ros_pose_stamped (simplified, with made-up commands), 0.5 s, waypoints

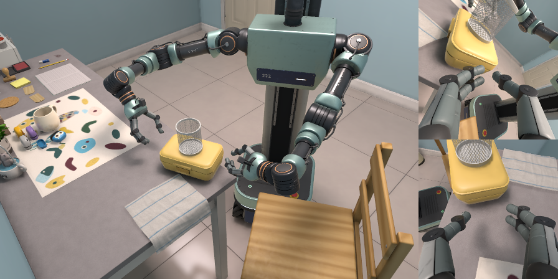R 493 -431 84, 27 62 -74, 95 -31 8, 63, tips 0 -40 145, 12 40 146, -12 39 146. L 539 -110 87, -52 -78 -34, -76 25 60, 13, tips 0 16 146, 12 -14 146, -12 -14 146. Camera 1264 85 814, -71 -27 -65, -31 95 -5
right_pose: {position: {x: 0.4932, y: -0.4312, z: 0.0839}, orientation: {x: -0.746, y: -0.558, z: -0.315, w: 0.180}}
right_gripper: {position: 0.0626}
right_thumb: {thumb_x: 0.0000, thumb_y: -0.0403, thumb_z: 0.1454}
right_index: {index_x: 0.0115, index_y: 0.0395, index_z: 0.1462}
right_middle: {middle_x: -0.0115, middle_y: 0.0391, middle_z: 0.1464}
left_pose: {position: {x: 0.5387, y: -0.1101, z: 0.0868}, orientation: {x: 0.608, y: -0.549, z: 0.083, w: 0.567}}
left_gripper: {position: 0.0129}
left_thumb: {thumb_x: 0.0000, thumb_y: 0.0158, thumb_z: 0.1458}
left_index: {index_x: 0.0115, index_y: -0.0141, index_z: 0.1463}
left_middle: {middle_x: -0.0115, middle_y: -0.0141, middle_z: 0.1463}

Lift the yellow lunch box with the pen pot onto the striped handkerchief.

right_pose: {position: {x: 0.4931, y: -0.4315, z: 0.0556}, orientation: {x: -0.748, y: -0.558, z: -0.310, w: 0.179}}
right_gripper: {position: 0.0630}
right_thumb: {thumb_x: 0.0000, thumb_y: -0.0404, thumb_z: 0.1453}
right_index: {index_x: 0.0115, index_y: 0.0395, index_z: 0.1461}
right_middle: {middle_x: -0.0115, middle_y: 0.0397, middle_z: 0.1463}
left_pose: {position: {x: 0.5389, y: -0.1106, z: 0.0583}, orientation: {x: 0.609, y: -0.549, z: 0.084, w: 0.566}}
left_gripper: {position: 0.0131}
left_thumb: {thumb_x: 0.0000, thumb_y: 0.0160, thumb_z: 0.1451}
left_index: {index_x: 0.0115, index_y: -0.0146, index_z: 0.1461}
left_middle: {middle_x: -0.0115, middle_y: -0.0146, middle_z: 0.1461}
